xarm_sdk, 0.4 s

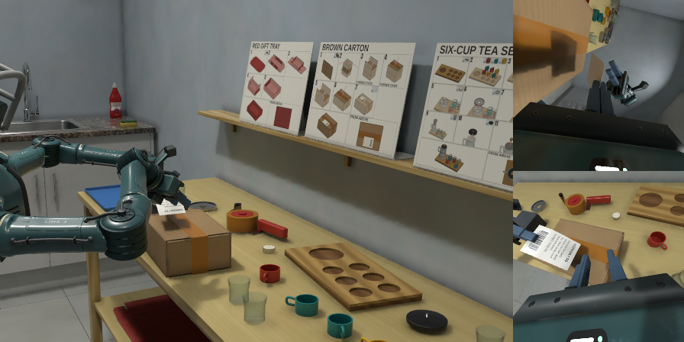R 534 51 205, 64 46 -62, 59 -80 1, 31. L 519 224 195, 11 -97 -22, 4 -21 98, 0. Base. Camera 221 -1437 616, 32 92 -21, 94 -33 1
right.set_servo_cartesian([533.8, 50.8, 204.8, 179.5, -51.9, 36.8])
right.set_gripper_position(242)
left.set_servo_cartesian([519.2, 223.9, 195.3, 102.5, 0.8, 6.8])
left.set_gripper_position(0)
base.move(0.0, 0.0, 0.0)

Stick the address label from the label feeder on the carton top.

right.set_servo_cartesian([531.0, 99.1, 190.7, 179.6, -51.9, 35.9])
right.set_gripper_position(197)
left.set_servo_cartesian([524.5, 219.1, 160.9, 102.5, 0.8, 5.8])
base.move(0.2, 0.0, 0.0)
